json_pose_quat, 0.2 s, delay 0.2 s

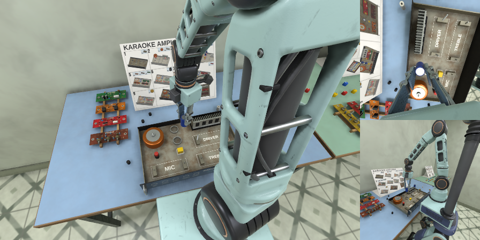R 375 22 117, 0 -1 -100, -91 -42 0, 28. Base. Camera -8 120 644, 58 -12 -81, -21 -98 0
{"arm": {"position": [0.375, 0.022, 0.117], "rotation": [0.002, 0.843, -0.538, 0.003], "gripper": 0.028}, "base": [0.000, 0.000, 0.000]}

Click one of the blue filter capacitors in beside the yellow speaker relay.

{"arm": {"position": [0.333, 0.059, 0.085], "rotation": [0.000, 0.843, -0.538, 0.000], "gripper": 0.000}}
